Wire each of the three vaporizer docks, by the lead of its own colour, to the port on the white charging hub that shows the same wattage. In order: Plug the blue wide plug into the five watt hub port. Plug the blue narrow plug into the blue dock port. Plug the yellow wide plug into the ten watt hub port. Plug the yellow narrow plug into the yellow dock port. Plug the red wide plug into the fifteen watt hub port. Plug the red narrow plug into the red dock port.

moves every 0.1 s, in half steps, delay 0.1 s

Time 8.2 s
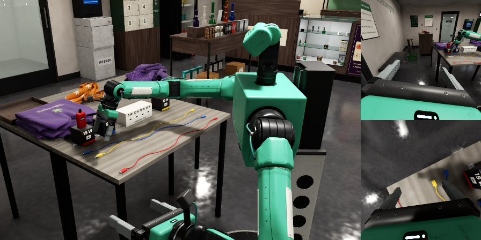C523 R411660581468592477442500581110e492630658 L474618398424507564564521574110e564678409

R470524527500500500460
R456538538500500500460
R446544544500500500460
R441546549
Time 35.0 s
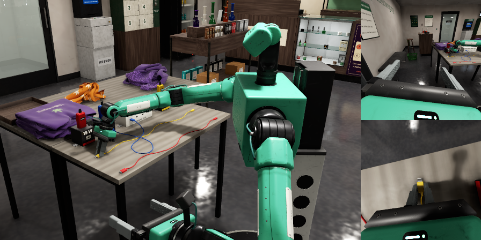C523 R404691593474592470424500565016e496641660 L474619398424507564564521574110e564678409

R489436522500522500500
R493436537500530500500
R510454553500536500500
R532474564500536500500
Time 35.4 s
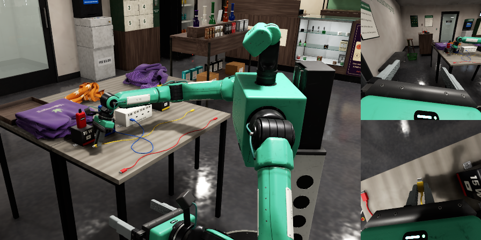C523 R402679598470592475437500578016e496636663 L474618398424507564564521574110e564678409

R547488573500536500500
R556494576500536500500
R560502577500536500500
R562504580500536500500
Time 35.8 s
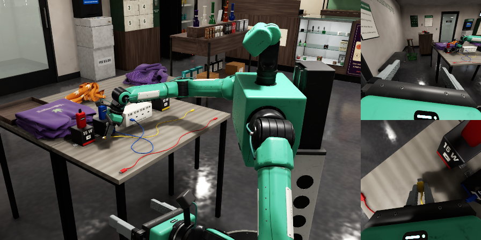C523 R413677614464592485461500592016e505634675 L474618398424507564564521574110e564678409

R564504580500536500500
R565504582500536500500
R563504582500536500500
R566504580500538498500
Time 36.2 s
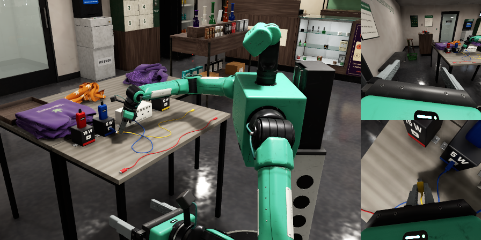C523 R426678631461592495487500599016e519634688 L474618398424507564564521574110e564678409

R566504580500538498500e565482543
R566504580500536500500
R564504580500536500500
R566504580500536500500
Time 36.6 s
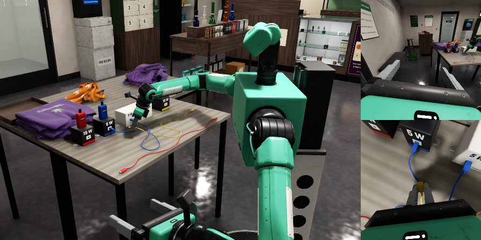C523 R440679648461592506514500599016e534630698 L474618398424507564564521574110e564678409

R566504580500536500500
R566504580500536498500
R560504577500536498500
R550504575500536500500
